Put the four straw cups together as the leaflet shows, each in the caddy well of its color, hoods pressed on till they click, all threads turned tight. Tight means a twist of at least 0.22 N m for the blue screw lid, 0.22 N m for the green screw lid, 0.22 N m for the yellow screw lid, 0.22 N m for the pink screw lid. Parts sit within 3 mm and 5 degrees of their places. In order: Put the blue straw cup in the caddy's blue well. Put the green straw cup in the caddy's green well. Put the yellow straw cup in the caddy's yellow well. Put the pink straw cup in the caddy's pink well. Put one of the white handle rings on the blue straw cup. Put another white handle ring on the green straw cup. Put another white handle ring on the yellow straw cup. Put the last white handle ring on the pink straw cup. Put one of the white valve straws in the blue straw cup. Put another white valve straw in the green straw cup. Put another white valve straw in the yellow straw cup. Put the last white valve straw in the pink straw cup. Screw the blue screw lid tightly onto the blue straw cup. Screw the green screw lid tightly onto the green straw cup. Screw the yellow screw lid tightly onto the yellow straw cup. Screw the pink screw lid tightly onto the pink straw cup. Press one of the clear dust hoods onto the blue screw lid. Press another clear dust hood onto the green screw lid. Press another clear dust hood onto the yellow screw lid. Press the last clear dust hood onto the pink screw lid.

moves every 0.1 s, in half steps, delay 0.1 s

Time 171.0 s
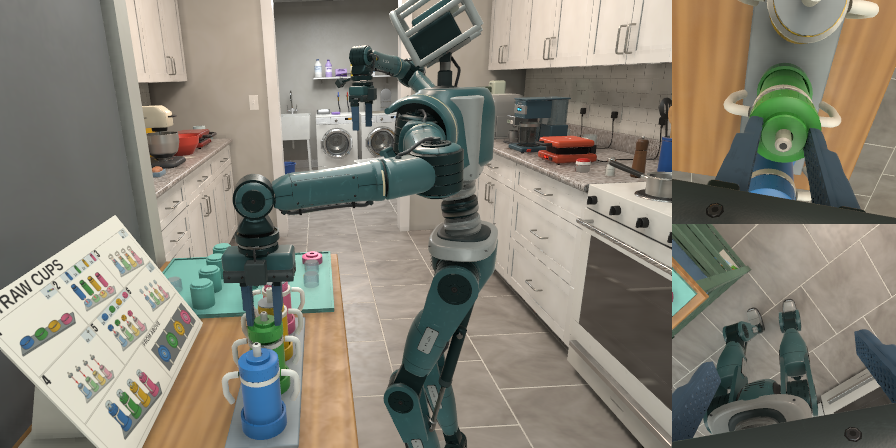C517 R526539628499600500539501592110e573498685 L470597422499600500599501489035e544537436

L497518500501608499500e497502500
L500516500501604499500e500500500
L500508500500578500500e503500500
L500498500500550500500e503502500
L500496500500524500500
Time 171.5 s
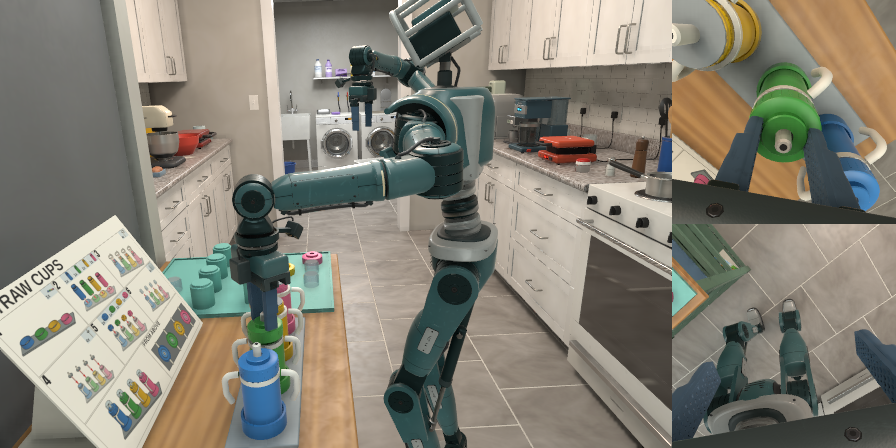C517 R525539628499600500539501592110e573498685 L470597422499600500562501421035e544537436

L500496500500508500500
hold
hold
hold
L500500500500500500511
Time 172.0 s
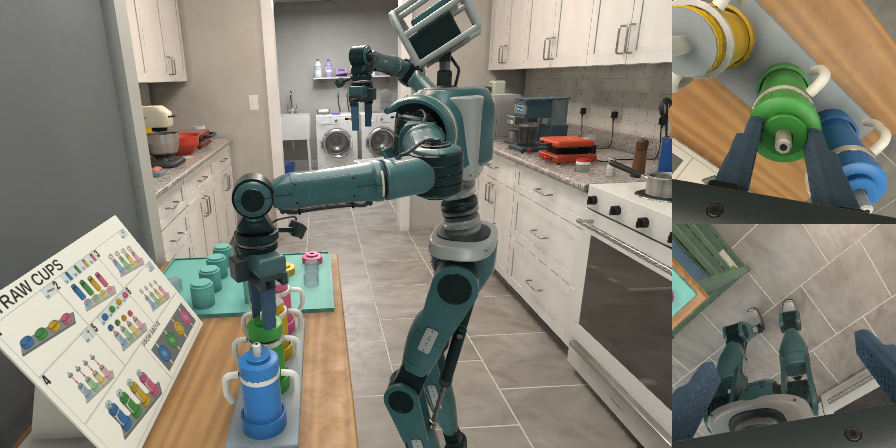C517 R525539627499600500539500592110e573498685 L470596422499600500553501415035e544537436

hold
hold
hold
hold
hold
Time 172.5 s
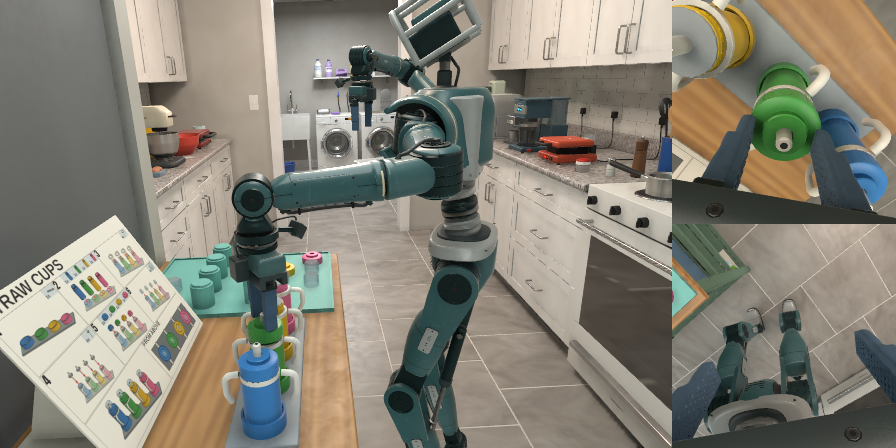C517 R525539627499600500539500592110e573498685 L470596422499600500553501415046e544537436

L500498500500456500500
L500494500500408500500
L500494500499388501500e500504500
L500498500499388501500
L500500500500386503500
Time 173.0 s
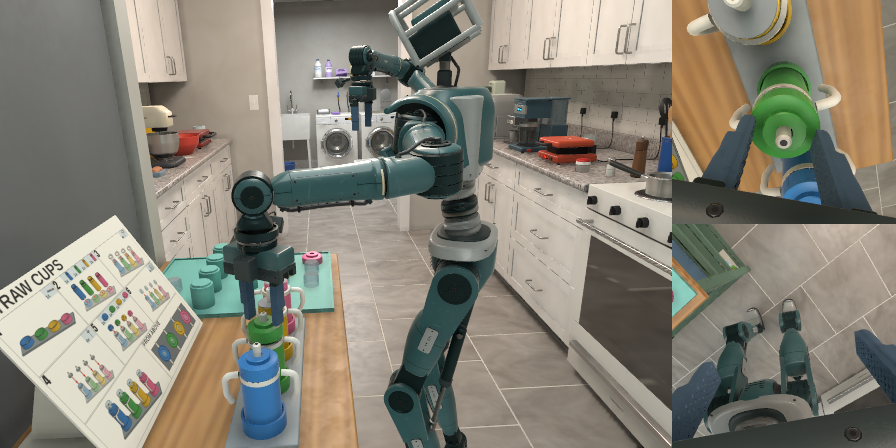C517 R525539627499600500539500592110e573498685 L470595422499600500593501463046e544537436

L500502500499384501500e500500500
L500500500500384500500
L499500501500386500500e499508501
L500500500499386501500
L500500500499386501500
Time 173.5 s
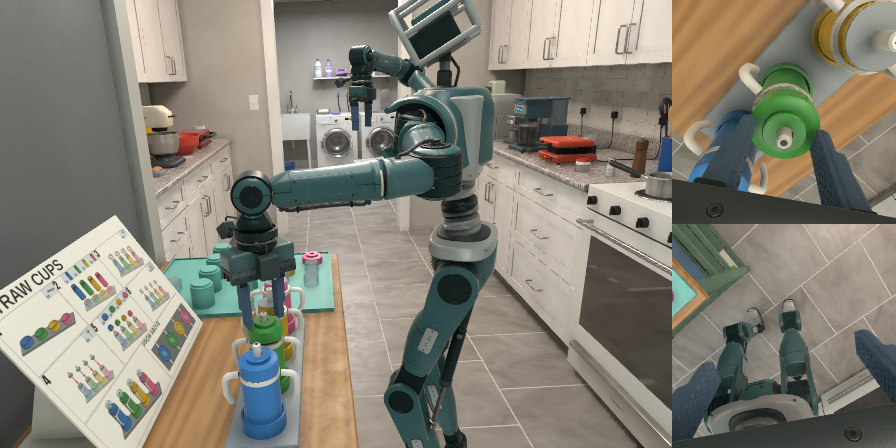C517 R525539627499600500539500592110e573498685 L470595422500600499578500563046e544537436

L501500499499386501500e500502500
L500500500499386501500
L500502500499384501500
L500500500499384501500e497502500
L501500501500386500500
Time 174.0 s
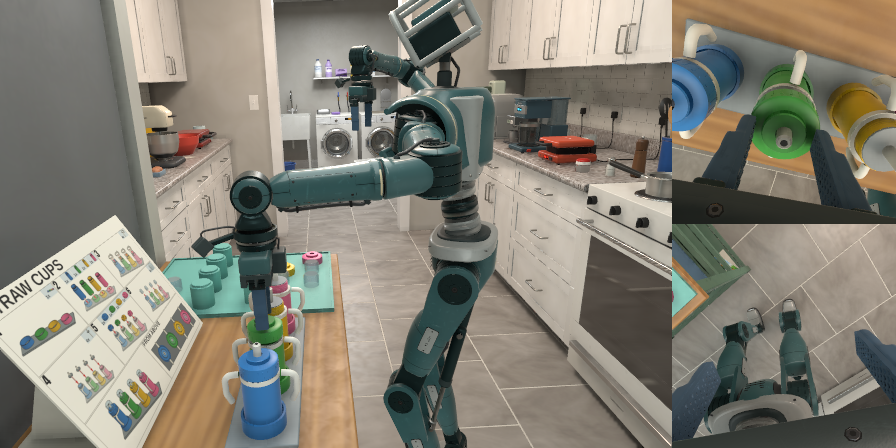C517 R525539627499600500539500592110e573498685 L470596422501600499483501599046e544537436

L501500501501386501500e497506500
L500500500499386501500
L500500500499386501500e500504500
L499500501499386501500
L500500500499384501500e500504500
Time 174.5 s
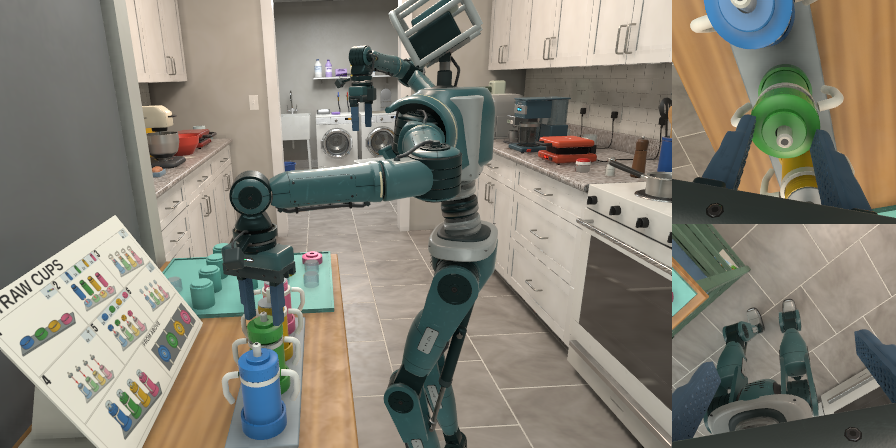C517 R525540627499600500539500592110e573498685 L470595422501600500406501534046e544538436

L500500500500386500500
L500502500501386501500e500504500
L499502499499386501500
L500504500499386501500e500508500
L500504500500386500500
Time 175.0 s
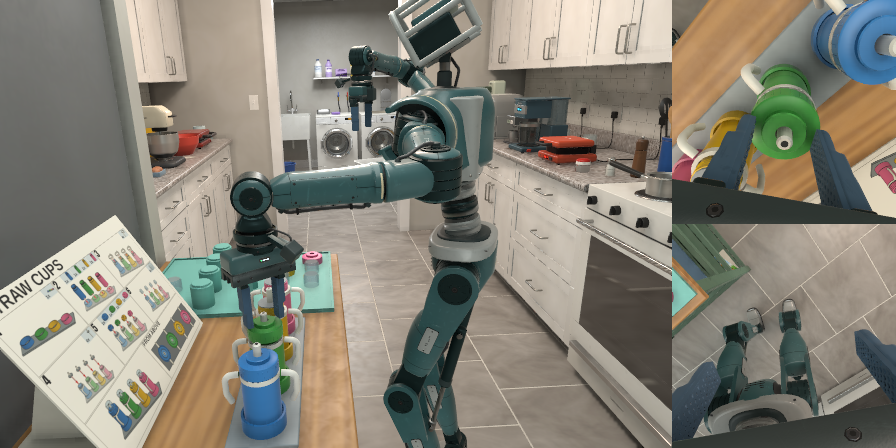C517 R525539627499600500539500592110e573498685 L470596422500600501424501435046e544538436

L500504500500394500500
L500504500500436500500
L500502500499476501500
L500500500500496500500
hold
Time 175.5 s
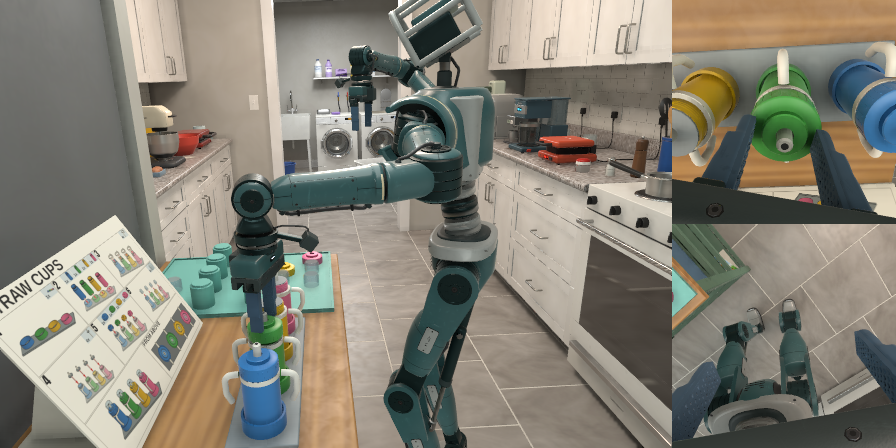C517 R525539627499600500539500592110e573498685 L470597422500600501475501403046e544539436

hold
L500500500500500500473
hold
hold
hold
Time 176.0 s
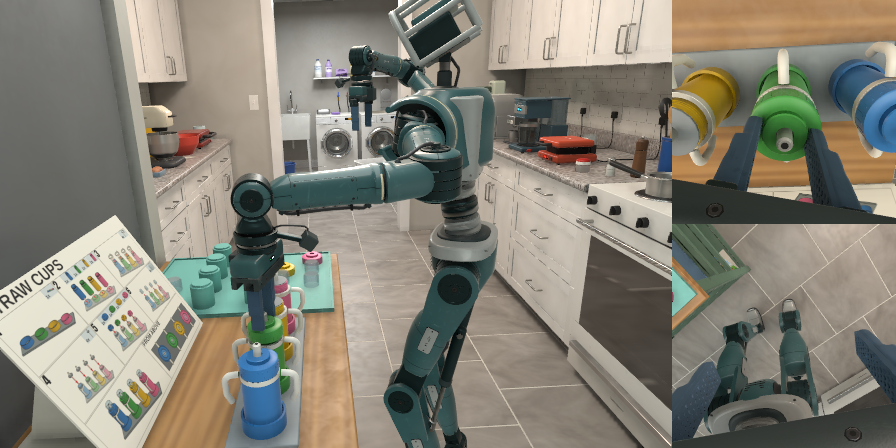C517 R525539627499600500539500592110e573498685 L470596422500600501475501403035e544539436

hold
hold
L500510500500516500500e504506501
L500518500500534503500e500510500
L501520501500566500500e500506500
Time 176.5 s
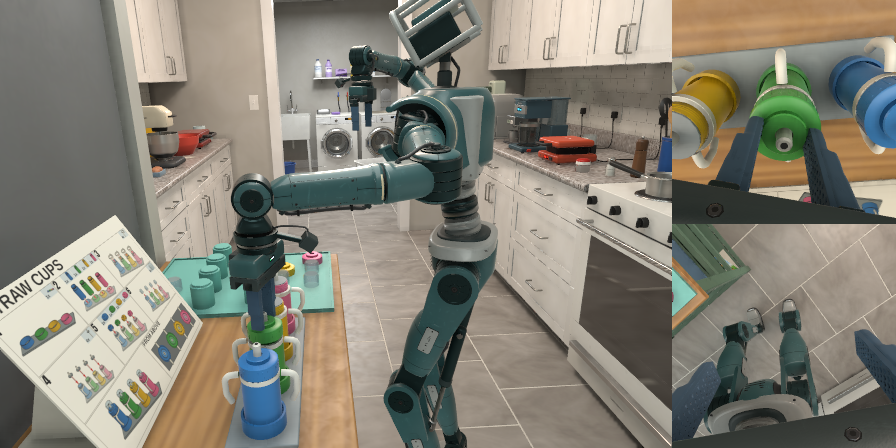C517 R525539628499600500539501592110e573498685 L470597422499600501468501405035e544539436

L501520501501594499500
L501520501501608499500
L501518501501610499500e500498500
L501516501500608500500e500504500
L500516500501608499500e497504500
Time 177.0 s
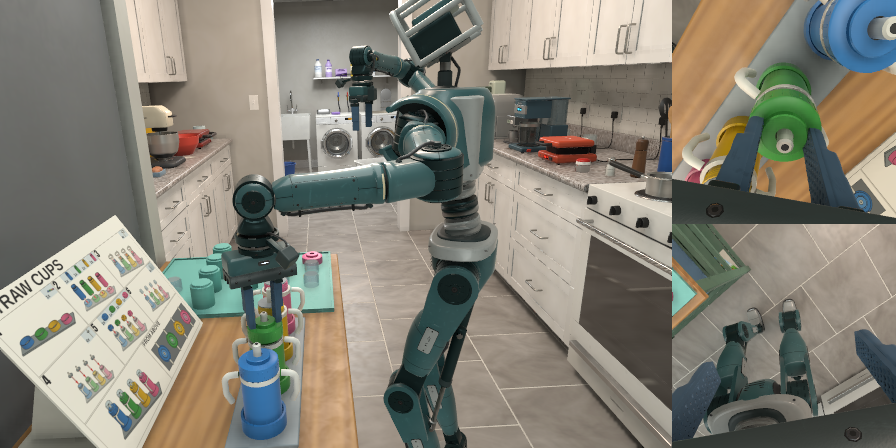C517 R526540628499600500539501592110e573498685 L470597423499600501407499463035e544539436

L501518499501610499500e500500500
L501516499500610500500e503500500
L501516499500612500500e503500500
L500516500499612499500
L500516500499610499500e500498500
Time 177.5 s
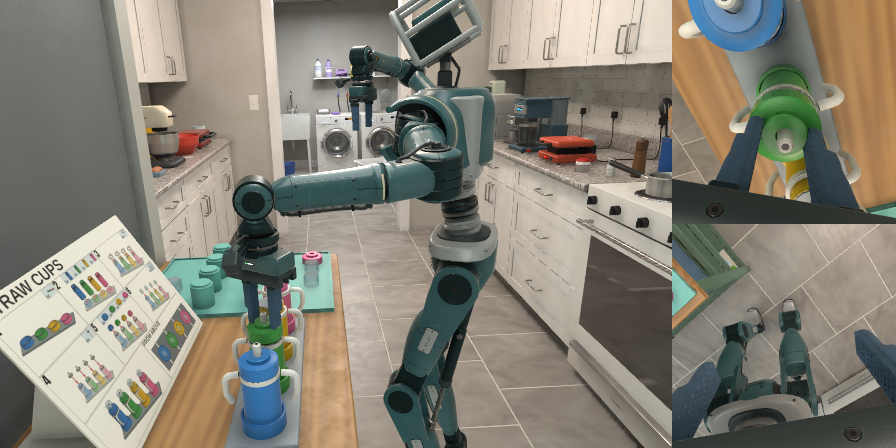C517 R526540628499600500539501592110e573498685 L470597423499600501414499550034e544539436

L500516500501610499500e497502500
L501516499501610499500
L501516499501612499500
L501516499501610499500e500502500
L500516500500610500500e503506500
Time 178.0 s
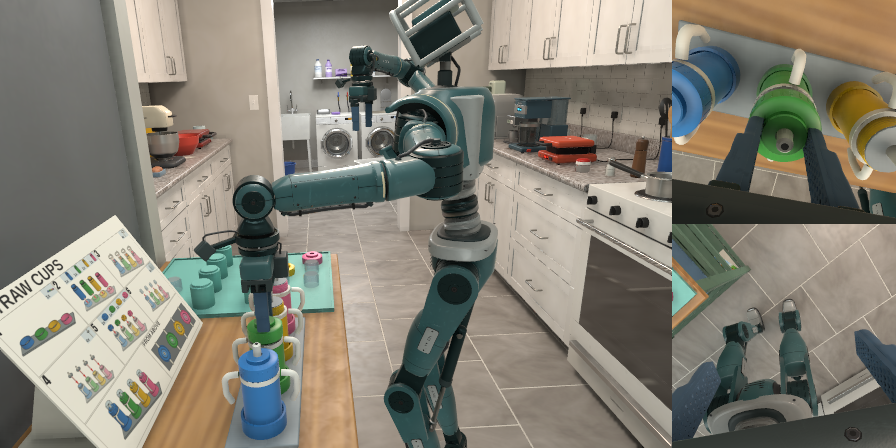C517 R526540628499600500539501592110e573498685 L470597422500600500506500600034e544537436

L500516500500610500500e503502500
L499516499499610499500e500498500
L499518499500610497500
L499518499501610499500e497500500
L500518500500610500500e503504500
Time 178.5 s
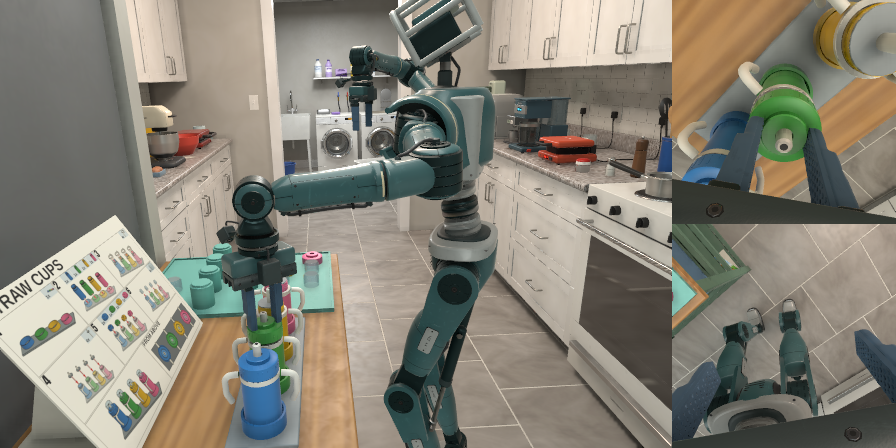C517 R526539628499600500539501592110e573498685 L470597422500600500587500548034e544537436

L500516500500610500500e503504500
L500518500500612500500e503502500
L499518499500610500500
L500518500500610500500
L500516500500606500500e503502500
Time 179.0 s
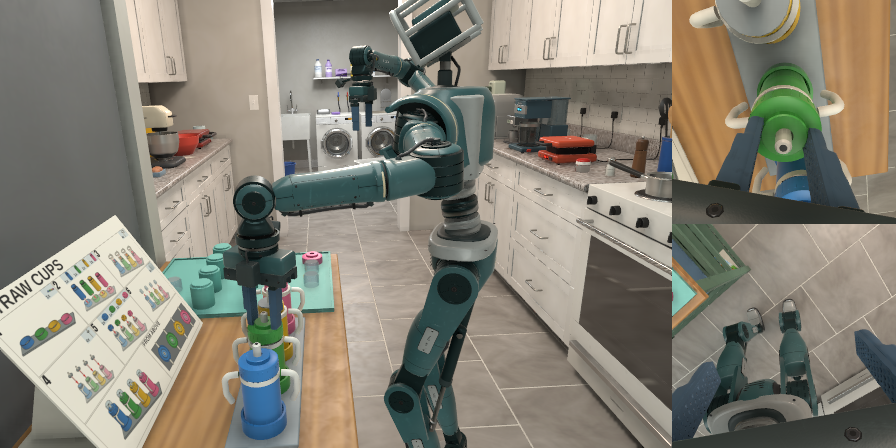C517 R526540628499600500539501592110e573498685 L470598422499600500592501461034e544537436

L500506500501582499500e500504500
L500498500501550499500
L500496500500524500500
hold
hold
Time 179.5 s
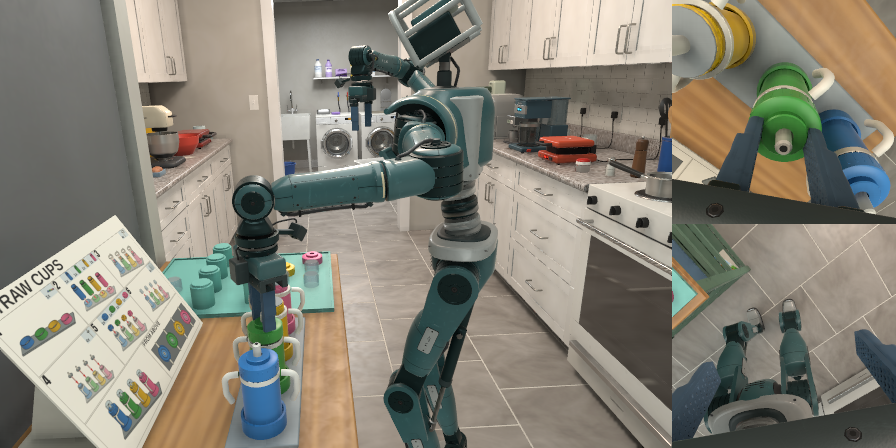C517 R525539627499600500539500592110e573498685 L470597422499600501552501415034e544537436

hold
L500500500500500500511
hold
hold
hold
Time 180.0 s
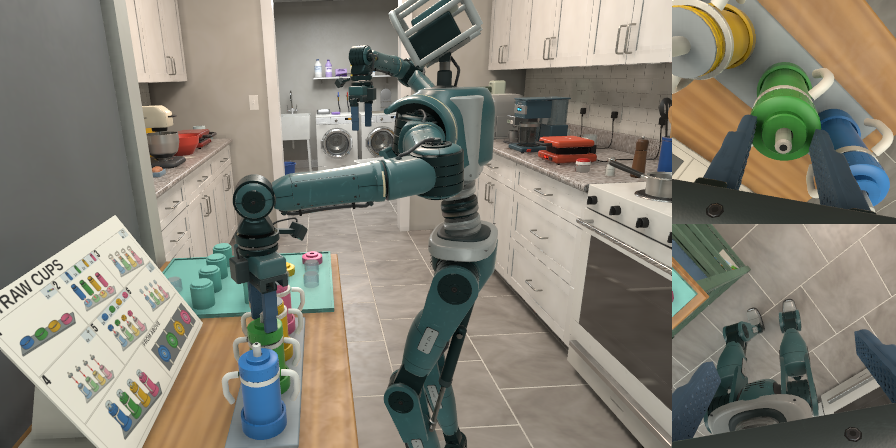C517 R525539627499600500539500592110e573498685 L470597422499600501552501415045e545537436

hold
hold
L500496500500454500500
L500494500500408500500e500500500
L500494500500390500500
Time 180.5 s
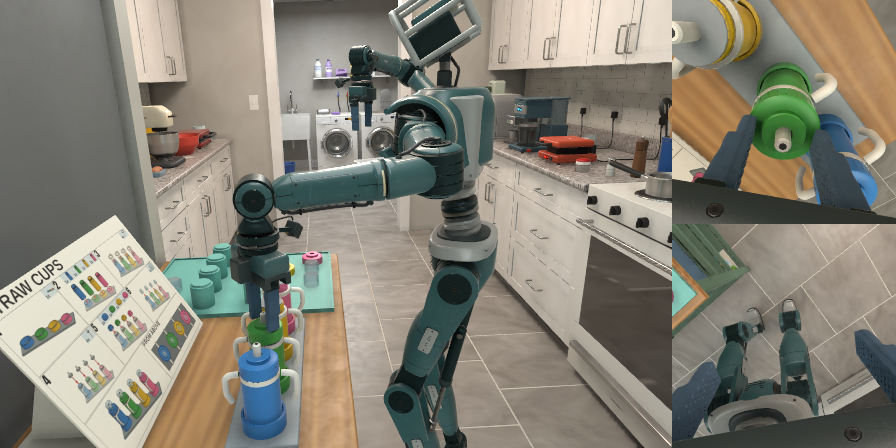C517 R525539627499600500539500592110e573498685 L470597422499600500563501422045e545537436

L500498500499388501500e500504500
L500500500499386501500
L500502500499386501500e497506500
L500500500500384500500
L500500500500386503500
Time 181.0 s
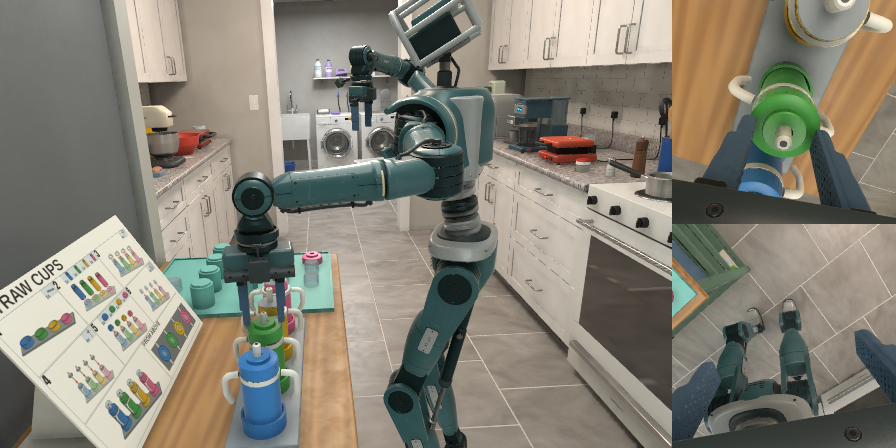C517 R525539627499600500539500592110e573498685 L470596422500600499597501525045e544537436

L500500500499386501500e497504500
L500500500499386501500
L500500500499386501500
L501500501500384500500e501504501
L501500501501386501500
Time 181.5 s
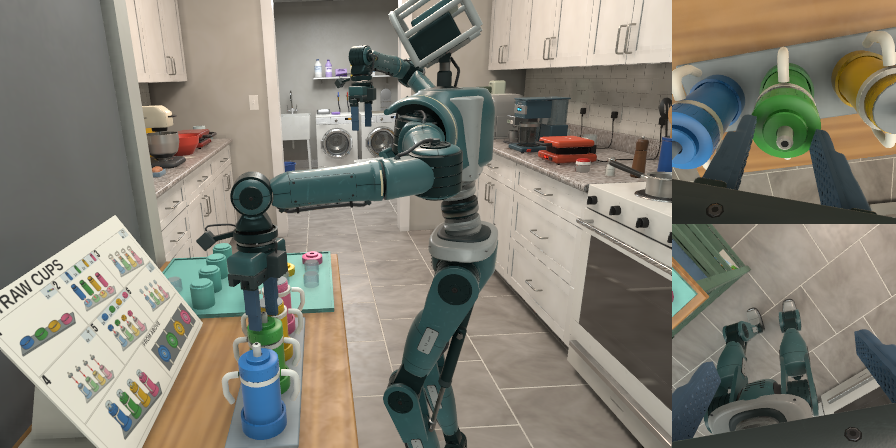C517 R525539627499600500539500592110e573498685 L470596422500600499536501593045e544537436

L500502500499386501500
L500502500499386501500e497504500
L499500501499384501500
L500500500499384501500e497506500
L500500500500386500500
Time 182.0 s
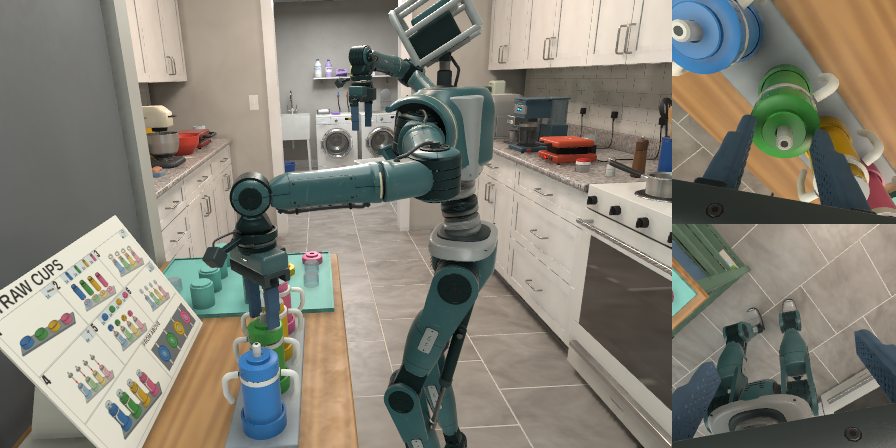C517 R525539627499600500539500592110e573498685 L470596422501600500428501570045e544538436

L500500500501386501500
L500500500499386501500e500504500
L500500500499384501500
L499500501499384501500e500504500
L500502500500386500500
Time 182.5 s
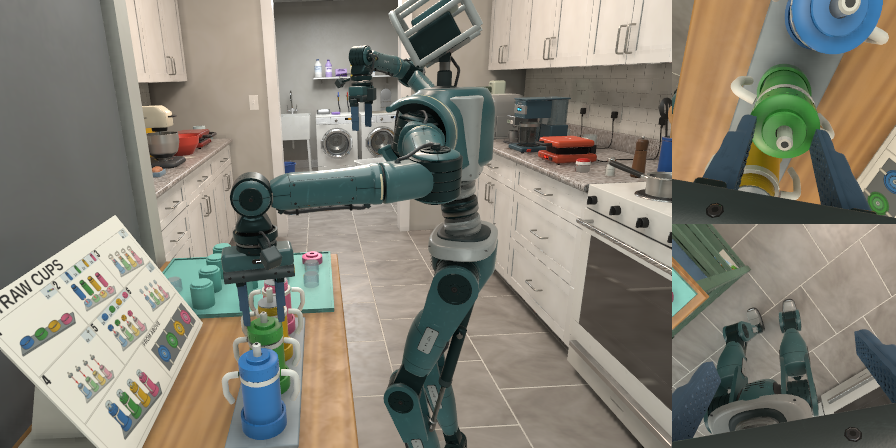C517 R525539627499600500539500592110e573498685 L470596422500600501404501471045e544539436

L500504500500386500500e504506501
L500506500499388501500
L500504500499396501500e500506500
L500502500500434500500
hold
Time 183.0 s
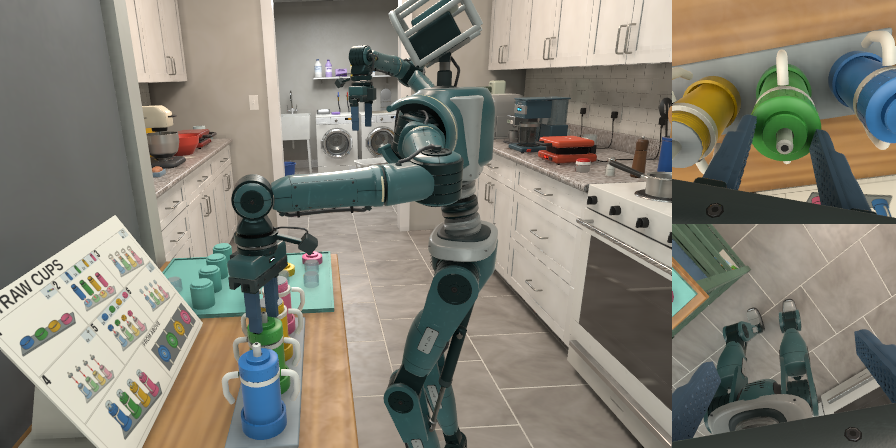C517 R525539627499600500539500592110e573498685 L470597422500600501470500404045e544540437

hold
hold
L500500500500500500474
hold
hold
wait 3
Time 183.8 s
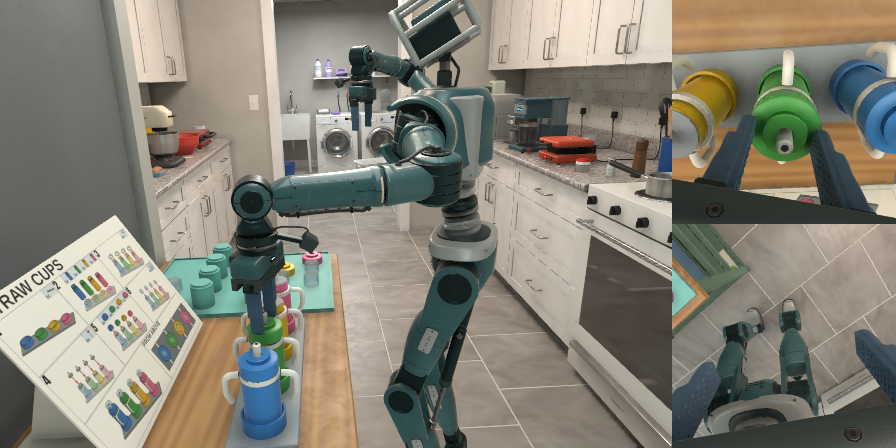C517 R525539627499600500539500592110e573498685 L470597422500600501475501403042e544540437

hold
hold
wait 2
L500510500500514500500
L500518500500534500500
L501520501500564500500e500504500
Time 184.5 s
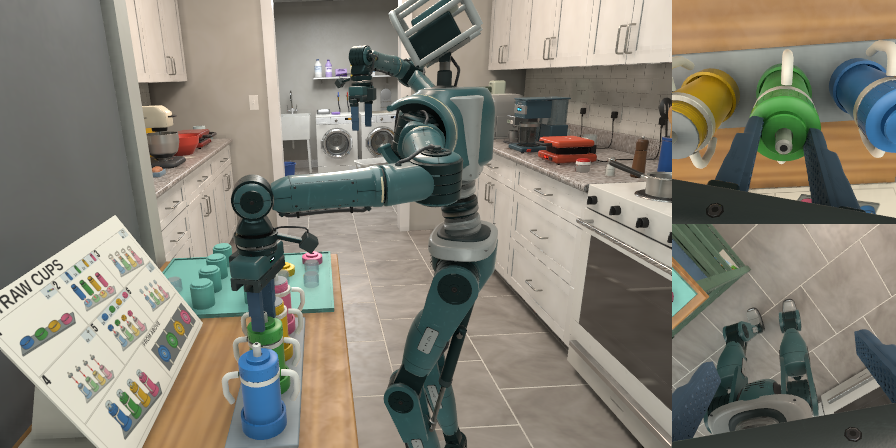C517 R525539628499600500539500592110e573498685 L470597422500600501471501404035e544540437

L501520501500590497500e500504500
L500520500500604497500
L500518500501608499500
L503516500501608499500e503498500
L501516499500608497500e504506501
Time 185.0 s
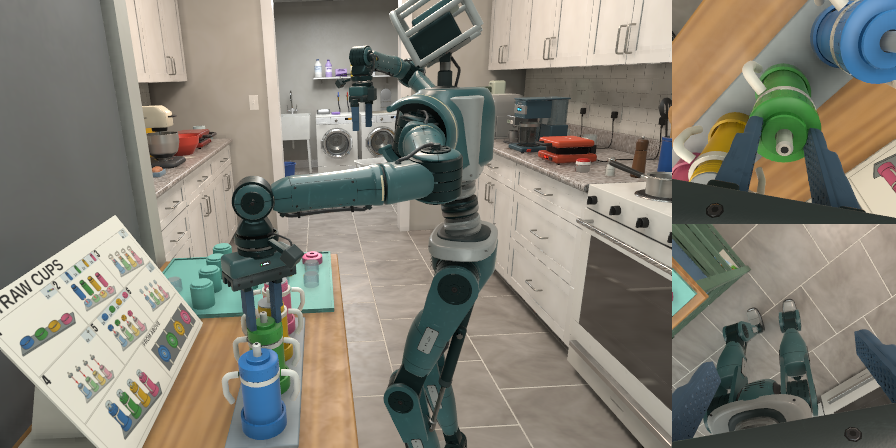C517 R526540628499600500539501592110e573498685 L470598423499600500412500453035e544539436

L500516500500608497500e504504501
L500516500500608500500e503500500
L500516500500608500500e506498500
L500516500501606499500e503496500
L500516500501608499500e500500500
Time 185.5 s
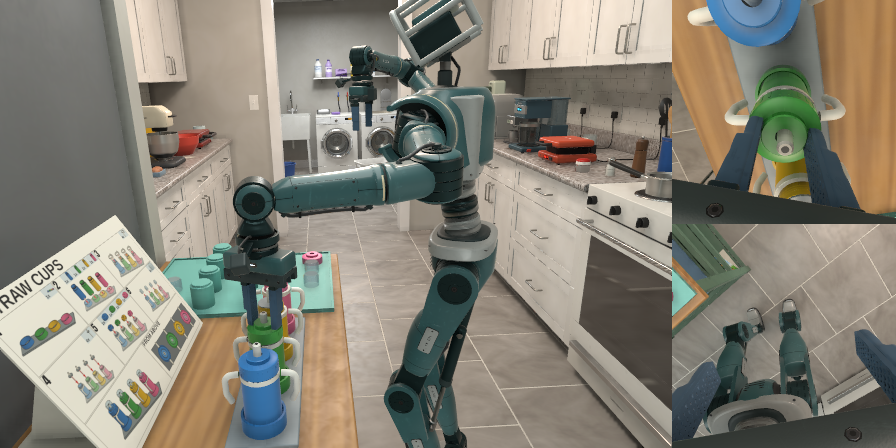C517 R526539628499600500539501592110e573498685 L470598423499600500408499538035e544539436

L500516500501608499500e500500500
L500516500500608500500e503500500
L500516500500608500500e503500500
L500516500501608499500
L500516500501608499500e500500500
